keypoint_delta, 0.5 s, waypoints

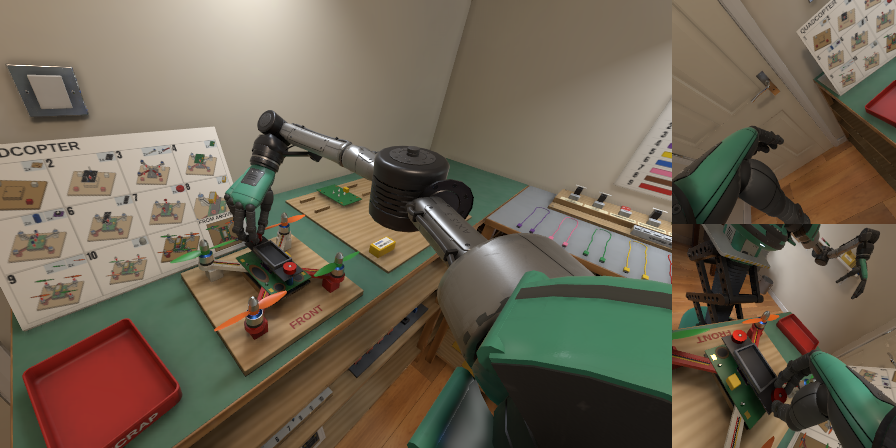R -135 339 486, -1 100 -2, -37 -2 -93, 15, tips 15 32 124, 25 62 125, 5 62 125, -10 43 56, -22 42 51. L -465 220 -37, -1 100 0, 71 1 -71, 96, tips 15 12 123, 21 -106 124, 4 -106 125, -13 -107 122, -28 -104 102. Base. Head -46 26. Camera 1305, 5 52 85, 100 -10 0

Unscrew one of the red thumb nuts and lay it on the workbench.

R499493498522499494486501510t500499500i500503500m500501500r500500500l500500500 L500500499 B500500500 E501500
